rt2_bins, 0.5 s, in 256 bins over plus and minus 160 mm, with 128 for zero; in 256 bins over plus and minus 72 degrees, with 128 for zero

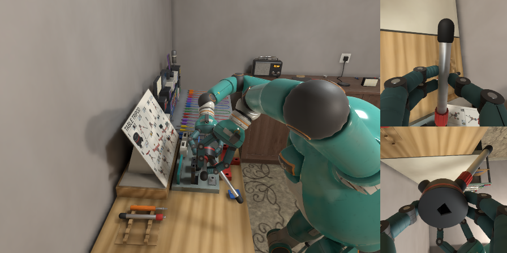R 448 8 254, -3 90 -43, -100 -3 1, 56, tips 0 -39 145, 12 35 146, -12 34 146. L 448 164 309, 55 31 -77, 83 -16 53, 9, tips 0 13 145, 12 -13 146, -12 -13 146. Base. Camera 453 751 747, 6 -88 -47, -100 -8 1

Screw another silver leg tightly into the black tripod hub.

0 128 128 128 128 128 128 172 128 128 128 128 128 128 128 128 128 130 132 129 130 166 141 255 128 128 128 128 128 128 128 128 128 128 128 128
